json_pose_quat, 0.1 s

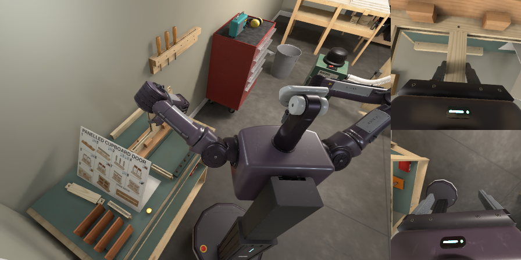R 430 -277 230, 0 0 -100, 0 -100 0, 110. L 463 532 176, 39 67 -63, -87 50 0, 45. Base. Camera -352 324 1050, 65 -4 -76, 0 -100 5
{"right": {"position": [0.430, -0.277, 0.230], "rotation": [0.000, -1.000, 0.000, 0.001], "gripper": 0.110}, "left": {"position": [0.463, 0.532, 0.176], "rotation": [0.371, -0.454, 0.781, 0.213], "gripper": 0.045}, "base": [0.000, 0.000, 0.000]}

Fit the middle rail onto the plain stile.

{"left": {"position": [0.463, 0.532, 0.173], "rotation": [0.370, -0.455, 0.782, 0.211], "gripper": 0.059}}
